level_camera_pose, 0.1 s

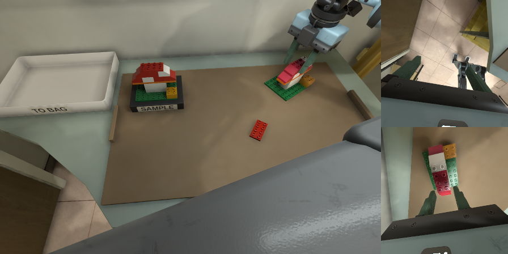R 305 343 429, -1 100 1, 58 1 -81, 42. L -421 317 -5, 0 100 0, 94 0 34, 110. Base. Head -20 58. Camera 453, 0 85 53, 100 0 0
R576586357499600501558501419042 L395579249500600500594500534110 B500500500 E500500

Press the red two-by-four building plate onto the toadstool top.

R572583350499600501564501423050
